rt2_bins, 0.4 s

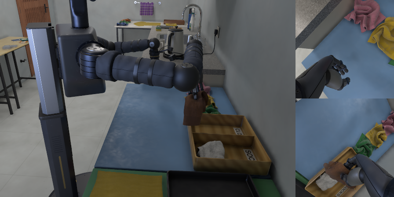R 499 -243 209, -9 -72 -69, 22 66 -72, 6, tips 16 41 123, 21 63 125, 4 61 125, -13 56 121, -27 60 110. L 501 209 127, -29 -61 -74, -45 -59 67, 14, tips 15 -32 124, 21 -61 125, 4 -62 125, -12 -62 121, -28 -64 109. Base. Camera -46 -1079 670, 32 84 -43, 94 -35 2

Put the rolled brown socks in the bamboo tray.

0 152 89 129 129 128 125 254 128 128 128 128 128 128 128 128 128 128 128 128 128 128 128 128 128 128 128 128 128 219 128 128 128 128 128 128 128 128 128 128 128 128 128 128 128 128 128 128
